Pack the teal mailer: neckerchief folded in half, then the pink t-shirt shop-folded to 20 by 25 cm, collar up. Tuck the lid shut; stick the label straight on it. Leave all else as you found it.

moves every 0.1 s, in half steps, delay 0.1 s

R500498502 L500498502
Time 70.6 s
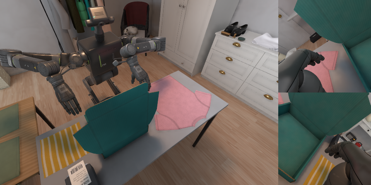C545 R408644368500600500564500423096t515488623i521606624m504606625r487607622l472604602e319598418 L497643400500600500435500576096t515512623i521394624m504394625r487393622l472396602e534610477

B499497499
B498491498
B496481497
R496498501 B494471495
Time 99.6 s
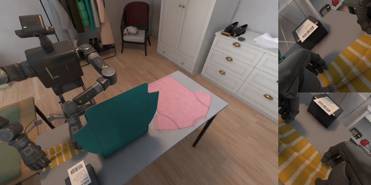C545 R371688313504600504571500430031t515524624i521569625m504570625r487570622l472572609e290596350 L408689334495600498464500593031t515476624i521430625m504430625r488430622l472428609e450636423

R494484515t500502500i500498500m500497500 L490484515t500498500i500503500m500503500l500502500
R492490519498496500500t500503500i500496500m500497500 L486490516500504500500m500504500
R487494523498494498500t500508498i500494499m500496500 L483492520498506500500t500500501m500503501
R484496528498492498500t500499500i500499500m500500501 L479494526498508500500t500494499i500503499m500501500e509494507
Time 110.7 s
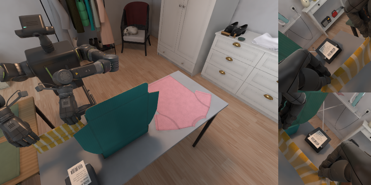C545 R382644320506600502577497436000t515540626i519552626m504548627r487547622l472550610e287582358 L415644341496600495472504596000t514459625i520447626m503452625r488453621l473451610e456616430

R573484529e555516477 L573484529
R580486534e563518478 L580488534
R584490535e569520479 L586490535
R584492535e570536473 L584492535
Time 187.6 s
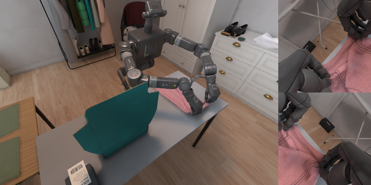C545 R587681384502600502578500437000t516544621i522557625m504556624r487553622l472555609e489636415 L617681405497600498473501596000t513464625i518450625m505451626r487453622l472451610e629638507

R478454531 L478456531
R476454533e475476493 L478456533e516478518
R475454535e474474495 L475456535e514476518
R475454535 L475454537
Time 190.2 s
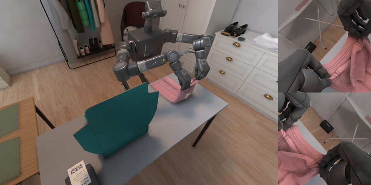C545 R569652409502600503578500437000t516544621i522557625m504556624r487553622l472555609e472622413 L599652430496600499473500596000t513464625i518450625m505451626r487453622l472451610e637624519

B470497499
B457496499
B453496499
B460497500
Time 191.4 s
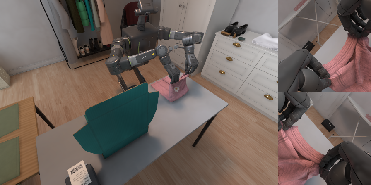C545 R555651426502600502578500437000t516544621i522557625m504556624r487553622l472555609e459622430 L586651447497600498474501596000t513464625i518450625m505451626r487453622l472451610e624624535

hold
hold
hold
hold
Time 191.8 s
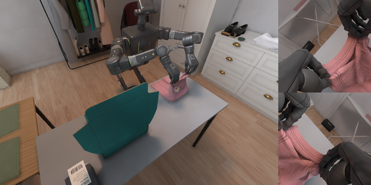C545 R556652426502600503578500437000t516544621i522557625m504556624r487553622l472555609e459622430 L586652447496600499474500596000t513464625i518450625m505451626r487453622l472451610e624624535

R495502509 L495502509
R492508515 L492508515
R489514521500498500500 L489514521500502500500
R487516523 L487516523
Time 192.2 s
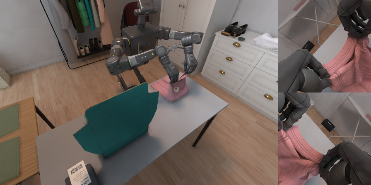C545 R554653428502600502578500437000t516544621i522557625m504556624r487553622l472555609e458623430 L585654449496600498474501597000t513464625i518450625m505451626r487453622l472451610e624625537

R485518526500498500500 L487518527
R484522528500498500500 L484522530500502500500
R482526530 L482524532
R482528532500498500500 L480528534502502500500
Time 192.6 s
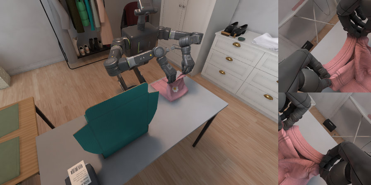C545 R551658433502600502579500439000t516544621i522557625m504556624r487553622l472555609e455625430 L582658454497600498475501597000t513464625i518450625m505451626r487453622l472451610e626628540

R480530534500496500500 L480530534502502500500
R479532536 L480532534
R479536536 L477536535500504500500
R477538535500498500500 L477538535
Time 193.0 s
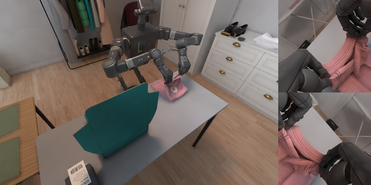C545 R548665440502600502580500440000t516544621i522557625m504556624r487553622l472555609e452629430 L578665461497600499477500597000t513464625i518450625m505451626r487453622l472451610e627632543

R478540533502496500500 L478538533500504500500
R478540531e482516502 L478540531e504516515
R480540530500496500500 L478540531500502500500
R480538530 L480540530500504500500
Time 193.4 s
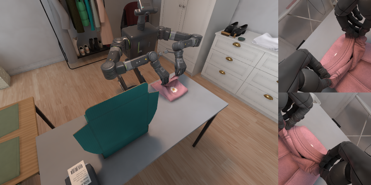C545 R543673446502600503581500442000t516544621i522557625m504556624r487553622l472555609e448632430 L574673467497600499479500598000t513464625i518450625m505451626r487453622l472451610e628635546

R480538530 L480538528
R481534526500498500500 L483536526
R483534524i499489496 L483534526
R483532524 L483530524
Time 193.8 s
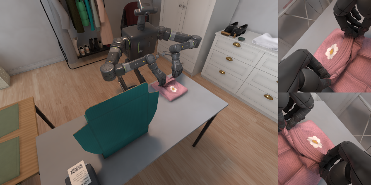C545 R540681451502600503582500443000t516544621i522557625m504556624r487553622l472555609e446637431 L570681472497600499480500598000t513464625i518450625m505451626r487453622l472451610e628640548

R485528522 L485526520
R488524519 L486524518
R490520515 L488522517
R490516513 L490518515
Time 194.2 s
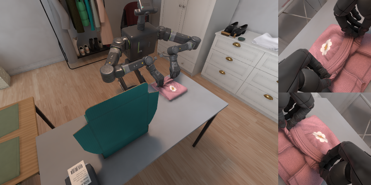C545 R537686455502600503582500443000t516544621i522557625m504556624r487553622l472555609e445640432 L567686476496600499480500598000t513464625i518450625m505451626r487453622l472451610e627643549

R493510509
hold
hold
hold
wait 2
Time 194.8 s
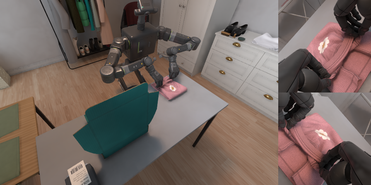C545 R537688456502600503582500443000t516544621i522557625m504556624r487553622l472555609e444641432 L567687477496600499480500598000t513464625i518450625m505451626r487453622l472451610e627644549

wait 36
Rt501510496i499492497m500498499r500502500l500502500 L498500504t504476491i502513495m500503497r500498500l500498500
R500500502t500496500i499502499m500505500r500509500l499508501 L498502504t503491496i502500499m499493499r499488501l499490501
R498500504t499482503i499512501m500513501r500511499l500515500 L498502504t502507499i502485501m499482500r499484500l499483501
R498502504t499478503i499514501m500514501r500515500l500512500 L498502504500502500500t501513500i500481501m499482501r500484500l500482500
R498502504i500512501m500511501r500511500l501508499 Lt501516500i500481499m500485500r501491499l501489499
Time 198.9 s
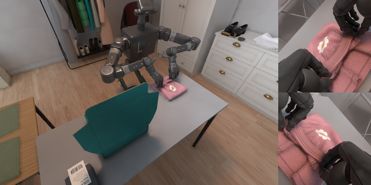C545 R536688456502600503582500443014t516535623i521563625m504565625r487562621l472566610e444641432 L567688477496600499480500598008t515465624i521444627m504439625r487440622l471439611e627645549

Rm500504500r500508500l501506499 L498502504t500509500i500490498m500494500r501492499l501493499
Rm500501500 Lt500503500i500497499l501496499
Rl500503500
Lt500499500m500501500
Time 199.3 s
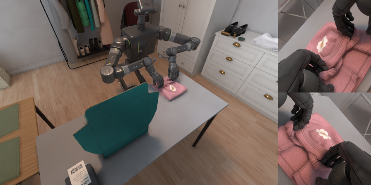C545 R536688456502600503582500443034t515522624i521571625m504571625r487572621l473573609e444642432 L566689477496600499481500598031t515477624i521430625m504430625r488431621l472429609e627645549

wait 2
R495500509 L495498507502500500500
R490500515502498502500 L490500513504502501500
R487502521503496504500e500492498 L486500518506504501500
R485502520503496506500 L485500520506504501500e501492496
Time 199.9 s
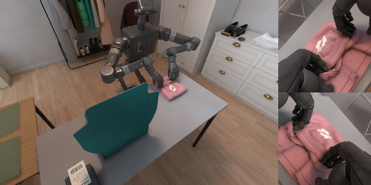C545 R535689458501600504583501444035t515522624i521572625m504572625r487572621l472574609e444641432 L565689479496600501482498598030t515476624i521431625m504431625r488430621l473428609e627645549

R485502522501496504500 L485500522506504501500
R485500524503496504500 L485500524506504501500
R483500526503494506500 L481500526508506501500
R482498528505494509500 L481500526510506501500m500499500
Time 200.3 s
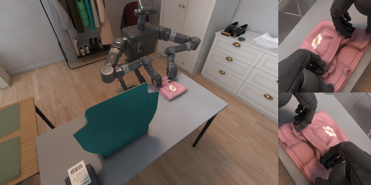C545 R532689462497600506584505446035t515522624i521572625m504572625r487572621l472574609e444641432 L562689483496600505485494599030t515476624i521431625m504431625r488430621l473428609e627644548

R480498530505494509500 L478498527510506501500
R480498530505494509500 L478498529512506502500
R480498530505494511500 L480498528512506502500
R485496526507494511500 L483496524512506500500
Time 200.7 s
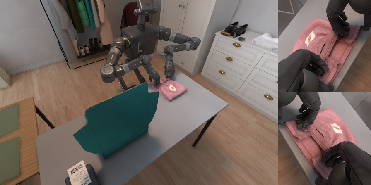C545 R528689468491599509586512450035t515522624i521572625m504572625r487572621l472574609e445640432 L558689489495599513489487598030t515476624i521431625m504430625r488430621l473428609e627644546

R488488519507496509500 L488488519510504501500
R490478513505498507500 L492476515508502501500
R491468507 L497468510
R493462505501500504500 L499462508502500500500
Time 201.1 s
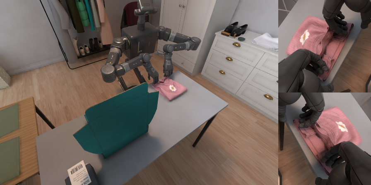C545 R526687472485598512586519453035t515522624i521572625m504572625r487572621l472574609e447638431 L556686493495598519491480598030t515476624i521431625m504430625r488430621l473428609e626641544

R498464500500502500500 L502464502500498500500
R501466496498504498500 L504466499498496500500
R503470492497504496500 L507470495496496499500
R505472491497504496500 L509472493494496499500e502478502
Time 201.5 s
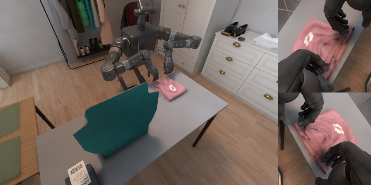C545 R525680471486598512585518451035t515522624i521572625m504572625r487572621l472574609e447634431 L557680493495598519490481598030t515476624i521431625m504430625r488430621l473428609e627638544

R507474491499504496500 L511476491494496499500
R507476489499504496500e498482500 L511478489496496499500
R508478487 L509478489496498499500
R508482487496502498500 L509480489496498499500
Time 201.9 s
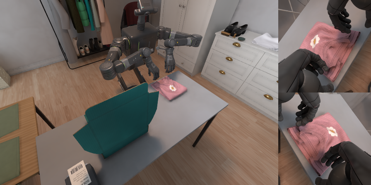C545 R527675469489599511585515449035t515522624i521572625m504572625r487572621l472574609e446631431 L559675490495599515487484598030t515476624i521431625m504430625r488430621l473428609e628634545

R505488493 L507488493
hold
hold
hold
